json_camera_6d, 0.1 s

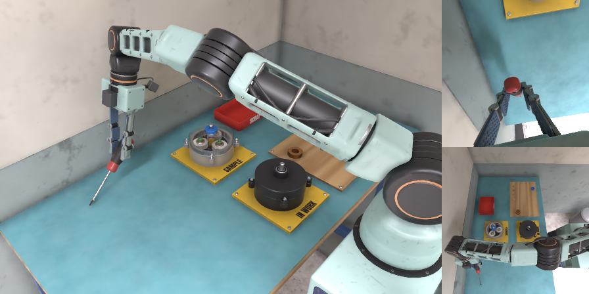R -264 4 1013, -16 89 42, 79 37 -49, 31. Base. Camera 1583, -1 -80 -60
{"arm": {"position": [-0.264, 0.004, 1.013], "rotation": [0.595, -0.254, 0.763, 0.789, 0.368, -0.492], "gripper": 0.031}, "base": [0.000, 0.000, 0.000]}

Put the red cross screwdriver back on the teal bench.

{"arm": {"position": [-0.255, 0.017, 1.036], "rotation": [0.606, -0.331, 0.724, 0.789, 0.369, -0.491], "gripper": 0.000}, "base": [0.000, 0.000, 0.000]}
